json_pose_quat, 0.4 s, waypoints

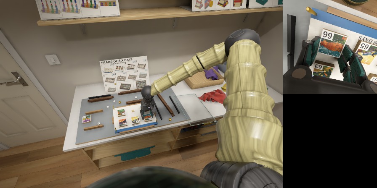R 613 -296 897, 0 0 -100, 18 98 0, 57. Base. Head -24 44. Camera 125 -34 1651, 66 -29 -70, -41 -91 0
{"arm": {"position": [0.613, -0.296, 0.897], "rotation": [0.001, -0.088, -0.996, 0.000], "gripper": 0.057}, "base": [0.000, 0.000, 0.000], "head": [-0.418, 0.771]}

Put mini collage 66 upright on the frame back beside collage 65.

{"arm": {"position": [0.614, -0.296, 0.894], "rotation": [0.000, -0.088, -0.996, 0.000], "gripper": 0.048}, "head": [-0.416, 0.771]}
